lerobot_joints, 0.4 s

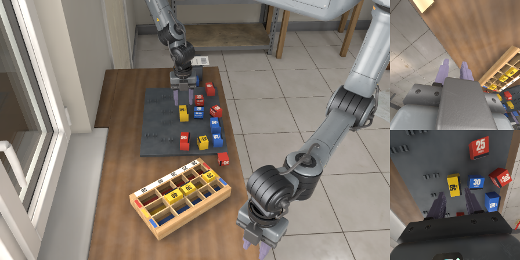R joints 3 74 -93 112 0 -38 47, 37 -364 98, -1 0 -100, -70 72 1, 45. L joints 5 -2 1 92 -21 -97 20, 460 213 204, 0 0 -100, 0 -100 0, 30. Torso joints 622. Base. Camera 895 374 946, -59 -46 -66, -63 78 1
{"right_j1.pos": 2.9, "right_j2.pos": 73.6, "right_j3.pos": -93.4, "right_j4.pos": 111.9, "right_j5.pos": -0.2, "right_j6.pos": -38.1, "right_j7.pos": 46.9, "right_grip.pos": 48, "left_j1.pos": 5.3, "left_j2.pos": -2.4, "left_j3.pos": 1.5, "left_j4.pos": 91.6, "left_j5.pos": -21.0, "left_j6.pos": -97.3, "left_j7.pos": 19.8, "left_grip.pos": 32, "t1.pos": 622.0, "forward.pos": 0.0, "left.pos": 0.0, "turn_left.pos": 0.0}

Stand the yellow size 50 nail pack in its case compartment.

{"right_j1.pos": 4.9, "right_j2.pos": 72.2, "right_j3.pos": -96.5, "right_j4.pos": 109.4, "right_j5.pos": 1.1, "right_j6.pos": -36.8, "right_j7.pos": 48.4, "right_grip.pos": 48, "left_j1.pos": 5.3, "left_j2.pos": -2.3, "left_j3.pos": 1.4, "left_j4.pos": 91.5, "left_j5.pos": -21.0, "left_j6.pos": -97.2, "left_j7.pos": 19.9, "left_grip.pos": 32, "t1.pos": 622.4, "forward.pos": -0.1, "left.pos": -0.2, "turn_left.pos": 0.0}
